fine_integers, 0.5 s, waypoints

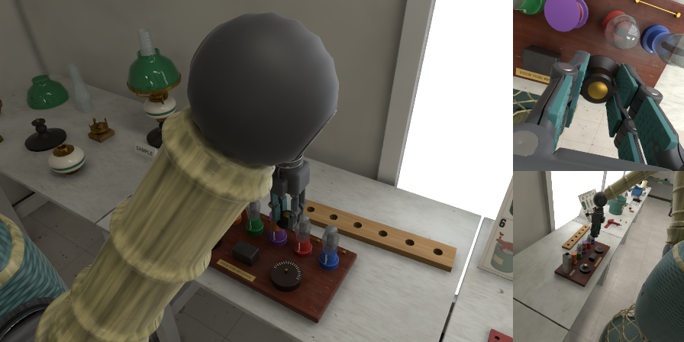R 581 -322 190, 0 1 -100, -8 -100 -1, 30. Camera -33 -620 852, 67 41 -62, 48 -87 -5
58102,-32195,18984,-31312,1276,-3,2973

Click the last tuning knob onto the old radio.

55762,-34428,11648,-31377,1293,78,1736
